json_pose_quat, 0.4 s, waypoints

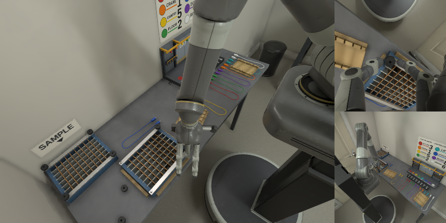R 361 246 869, 0 0 -100, -50 86 0, 33, tips 0 -29 176, 30 124 157, 0 27 178, -30 123 159. Base. Camera 165 565 1556, 43 -47 -77, -79 -61 -7
{"arm": {"position": [0.361, 0.246, 0.869], "rotation": [0.001, -0.261, 0.965, 0.000], "gripper": 0.033, "thumb": [0.000, -0.029, 0.176], "index": [0.030, 0.124, 0.157], "middle": [0.000, 0.027, 0.178], "ring": [-0.030, 0.123, 0.159]}, "base": [0.000, 0.000, 0.000]}

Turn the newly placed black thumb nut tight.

{"arm": {"position": [0.360, 0.244, 0.869], "rotation": [0.001, -0.633, 0.774, 0.001], "ring": [-0.030, 0.126, 0.155]}, "base": [0.000, 0.000, 0.001]}
